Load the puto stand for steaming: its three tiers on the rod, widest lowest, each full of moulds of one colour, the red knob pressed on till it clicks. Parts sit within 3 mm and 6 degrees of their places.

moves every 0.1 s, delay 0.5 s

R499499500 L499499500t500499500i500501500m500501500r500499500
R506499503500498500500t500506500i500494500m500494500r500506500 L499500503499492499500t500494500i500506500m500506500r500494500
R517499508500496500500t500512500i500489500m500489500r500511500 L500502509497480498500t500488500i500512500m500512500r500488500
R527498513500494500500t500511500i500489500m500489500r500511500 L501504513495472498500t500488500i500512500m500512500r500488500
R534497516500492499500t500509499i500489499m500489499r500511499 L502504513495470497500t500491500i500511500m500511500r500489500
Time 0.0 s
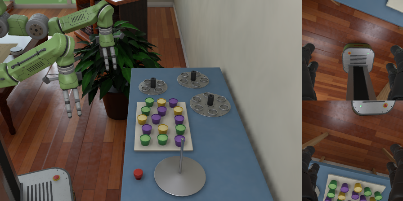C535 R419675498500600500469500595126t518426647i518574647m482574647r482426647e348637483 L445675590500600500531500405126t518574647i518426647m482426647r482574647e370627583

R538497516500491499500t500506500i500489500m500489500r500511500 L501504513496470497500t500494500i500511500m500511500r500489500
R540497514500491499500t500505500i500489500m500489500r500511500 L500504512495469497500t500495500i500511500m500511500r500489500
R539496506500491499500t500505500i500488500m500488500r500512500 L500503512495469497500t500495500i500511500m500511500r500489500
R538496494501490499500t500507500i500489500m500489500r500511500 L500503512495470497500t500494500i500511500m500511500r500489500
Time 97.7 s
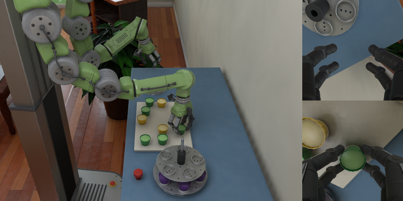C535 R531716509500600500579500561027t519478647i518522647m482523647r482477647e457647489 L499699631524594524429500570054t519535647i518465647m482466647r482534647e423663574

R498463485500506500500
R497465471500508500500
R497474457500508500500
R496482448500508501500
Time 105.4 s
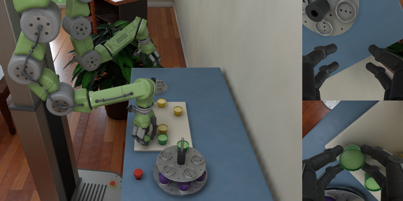C535 R492716492500600500559500581029t518477646i518522646m482522647r482477646e416655478 L499699631524594524429500570054t519535647i518465647m482466647r482534647e424663574

R501469496500491500500
R504464491500486500500
R511470480499484500500
R517478470499483501500
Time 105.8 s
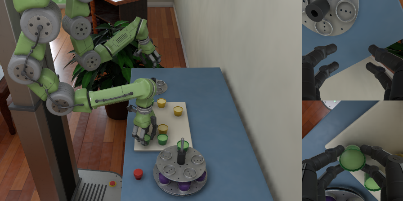C535 R492716492500600500559500581025t519479646i518520646m482520646r482479646e416655478 L499699631524594524429500570054t519535647i518465647m482466647r482534647e424663574

R519483465500482501500
R520484463500482500500e520485497 Le500501500
R520485464499483500500
R520484464499483500500
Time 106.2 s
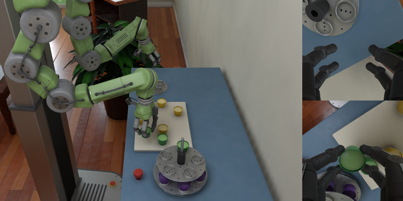C535 R494702489501600500546499589024t519480646i518520646m482519645r482480646e417651478 L499699631524594524429500570054t519535647i518465647m482466647r482534647e424663574

R519485465500483499500
R518487467500484499500m500491498
R512497477499489500500
R507506487499495500500
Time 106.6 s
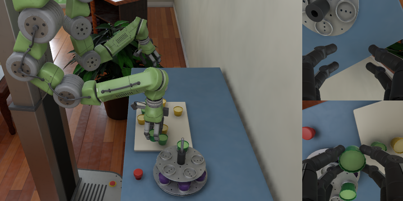C535 R504694472500600500518500598023t519480646i518519646m482518645r482480645e428644477 L499699631524594524429500570054t519535647i518465647m482466647r482534647e424664574

R502507495
hold
R499499500499500499500
R499499500
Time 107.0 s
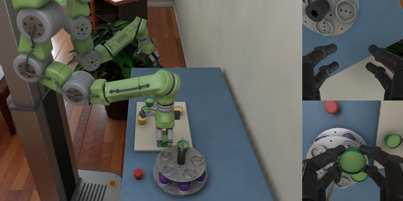C535 R511690459500600501497499600022t519480646i518519646m482518645r482481645e436640474 L499699631524594524429500570054t519535647i518465647m482466647r482534647e424664574

hold
R499501500
R499508500
R498515500
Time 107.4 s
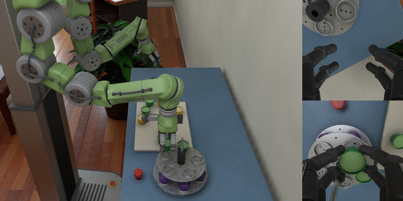C535 R512692457500600500495500600022t519480646i518519646m482518646r482481645e438641472 L499699631524594524429500570054t519535647i518465647m482466647r482534647e424664574

R498517500
R499515500
R499512500
R498509500
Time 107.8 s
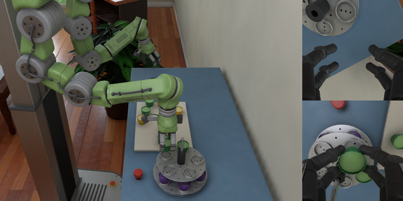C535 R512694457500600500495500600022t519480645i518519646m482518646r482481645e438641473 L499699631524594524429500570054t519535647i518465647m482466647r482534647e424664574

R498505500
hold
hold
Ri501490496m501491497r501509497
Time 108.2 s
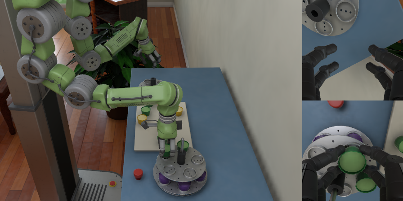C535 R512700457500600500495500600022t519480645i518519646m482518646r482481645e437644473 L499699631524594524429500570054t519535647i518465647m482466647r482534647e424664574

Rt499505498i501493497m501494498r501507498
Rt500502499i500498499m500498499r500502499
Rt500499500i500501500m500501500r500499500
Rt500499500i500501500m500501500r500499500
Rt500498500i500502500m500502500r500498500
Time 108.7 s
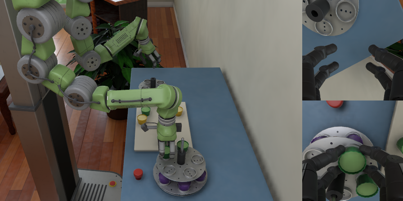C535 R512702457500600500495500600022t519480645i518519646m482518646r482481645e437645473 L499699631524594524429500570054t519535647i518465647m482466647r482534647e424664574

Rt500497500i500503500m500503500r500498500
Rt500494500i500507500m500508500r500494500
Rt499492501i500508501m500509501r500492501
Rt499495501i500506501
Rr500497501
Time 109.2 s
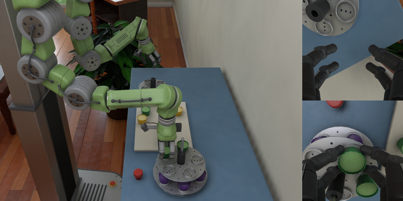C535 R512702457500600500495500600026t519479646i518521646m482520646r482479646e437645473 L499699631524594524429500570054t519535647i518465647m482466647r482534647e424664574

R499497500m500501500
R499487500
R499476501
R498469510500501500500
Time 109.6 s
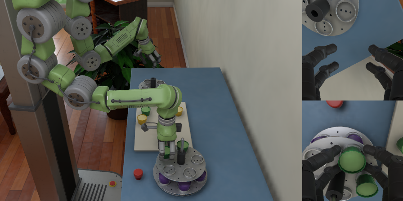C535 R512702457500600500495500600041t518471646i518528646m482528646r482472646e437645473 L499699631524594524429500570054t519535647i518465647m482466647r482534647e424664574

R496469523500502500500
R493483538500502500500
R492500548501502501500
R492508553501502501500
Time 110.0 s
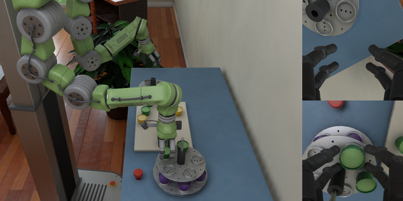C535 R512698457500600500495500600042t518471647i518529647m482529647r482471647e437644473 L499699631524594524429500570054t519535647i518465647m482466647r482534647e424664574

R492509554500502500500
R491509554501502500500e495505510
R491509553501503500500e497503510
R491508553
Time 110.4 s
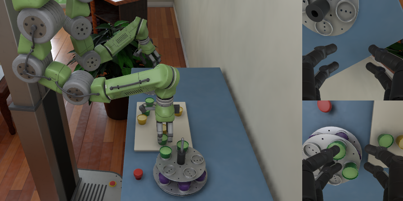C535 R510689472500600500498500600042t518471647i518529647m482529646r482471647e434641476 L499699631524594524429500570054t519535647i518465647m482466647r482534647e424664574

R491508554501502500500
R491509553501502500500
R492509553501502500500
R492508553501502500500
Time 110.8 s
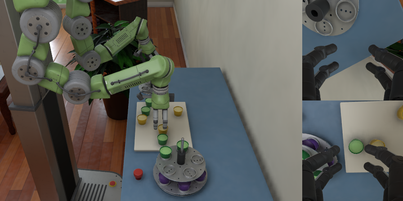C535 R507693493500600499501501600042t518471647i518529647m482529646r482471647e432644480 L499699631524594524429500570054t519535647i518465647m482466647r482534647e424663574

R491508553501502500500
R491508553502502500500
R491508553502502500500
R492508552501502499500
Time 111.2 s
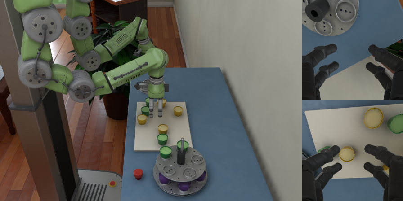C535 R503697519500600499505501600042t518471647i518529647m482529646r482471647e434646487 L499699631524594524429500570054t519535647i518465647m482466647r482534647e424664574

R492509550501502499500
R493508540501502500500
R496506527
R498503514
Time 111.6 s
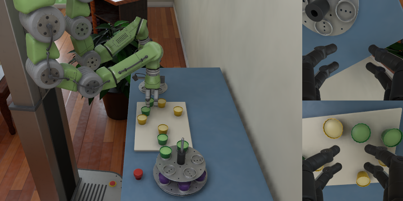C535 R499701543500600499508501600042t518471647i518529647m482529646r482471647e439647497 L499699631524594524429500570054t519535647i518465647m482466647r482534647e424664574

hold
hold
hold
hold
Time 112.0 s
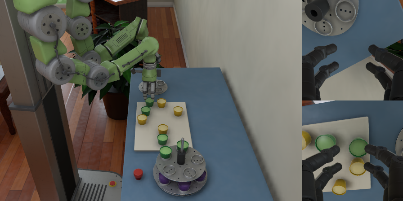C535 R497704560500600499510502599042t518471647i518529647m482529646r482471647e442646505 L499699631524594524429500570054t519535647i518465647m482466647r482534647e424664574

hold
R500506499
R499514499
R499518499
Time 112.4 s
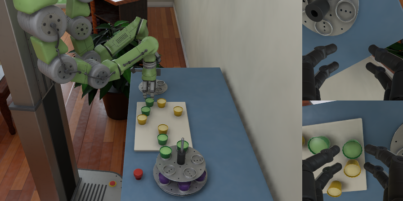C535 R497705562500600499510501599042t518471647i518529647m482529646r482471647e443645507 L499699631524594524429500570054t519535647i518465647m482466647r482534647e423664574

R499519499
R499517499
R499514499
R499507499
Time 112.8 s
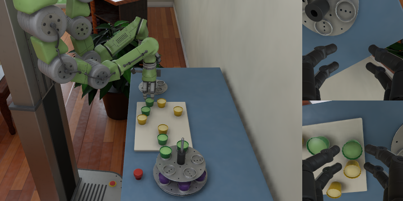C535 R497707562500600499510501599042t518471647i518529647m482529646r482471647e443646507 L499699631524594524429500570054t519535647i518465647m482466647r482534647e424664574

hold
hold
hold
Rt500505500i500495500m500495500r500505500
